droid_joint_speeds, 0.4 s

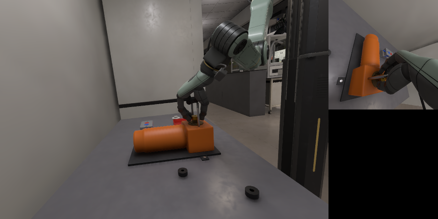R joints -65 30 70 -42 -106 63, 430 433 126, -8 -34 -94, 97 -24 0, 24, tips 20 34 149, 31 77 150, 8 76 150, -13 49 74. Torso joints 771. Camera 391 964 260, 27 -94 -19, -96 -26 -10

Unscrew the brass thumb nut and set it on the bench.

[-0.01, -0.40, 0.64, 0.07, 0.52, -0.95, 0.96, 0.005, 0.036, -0.012, -0.001, -0.013, -0.005, -0.002, -0.015, -0.008, 0.000, 0.001, -0.009, 0.000]
